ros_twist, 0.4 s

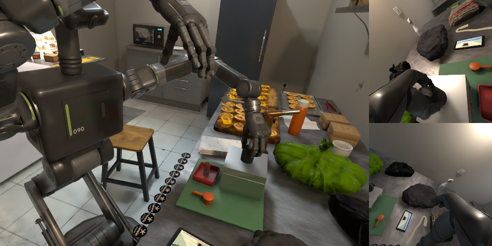R 435 46 501, 0 0 -100, 100 0 0, 96, tips 15 -12 123, 21 106 124, 4 106 125, -13 107 122, -28 104 102. L 514 362 165, 0 0 -100, -81 58 0, 36, tips 23 -21 124, 23 -73 125, 4 -70 125, -10 -43 56, -22 -41 51. Base. Camera 716 -326 606, -53 71 -46, 78 62 7

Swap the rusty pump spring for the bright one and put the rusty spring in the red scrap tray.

right_twist: {linear: {x: 0.001, y: 0.000, z: 0.000}, angular: {x: 0.00, y: 0.00, z: 0.00}}
right_gripper: {position: 0.096}
right_thumb: {thumb_x: 0.000, thumb_y: 0.000, thumb_z: 0.000}
right_index: {index_x: 0.000, index_y: 0.000, index_z: 0.000}
right_middle: {middle_x: 0.000, middle_y: 0.000, middle_z: 0.000}
right_ring: {ring_x: 0.000, ring_y: 0.000, ring_z: 0.000}
right_little: {little_x: 0.000, little_y: 0.000, little_z: 0.000}
left_twist: {linear: {x: 0.000, y: 0.000, z: 0.007}, angular: {x: 0.00, y: 0.00, z: 0.00}}
left_gripper: {position: 0.041}
left_thumb: {thumb_x: 0.012, thumb_y: 0.061, thumb_z: 0.013}
left_index: {index_x: 0.002, index_y: -0.036, index_z: 0.006}
left_middle: {middle_x: -0.003, middle_y: -0.032, middle_z: 0.008}
left_ring: {ring_x: 0.000, ring_y: 0.000, ring_z: 0.000}
left_little: {little_x: 0.000, little_y: 0.000, little_z: 0.000}
cmd_vel: {linear: {x: 0.000, y: 0.000}, angular: {z: 0.000}}
